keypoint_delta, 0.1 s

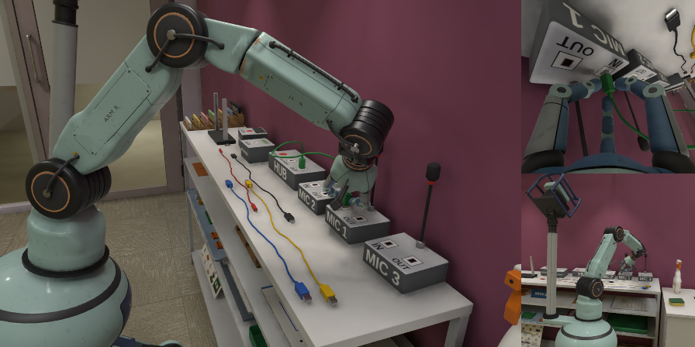R 199 340 775, 8 76 64, -50 -53 69, 24, tips 0 -20 146, 18 9 146, -19 9 146. Base. Camera 424, 0 35 94, 100 0 0

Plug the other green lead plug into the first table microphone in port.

R500499500502502497498498503t500498501i501501501m500501500 B500500500
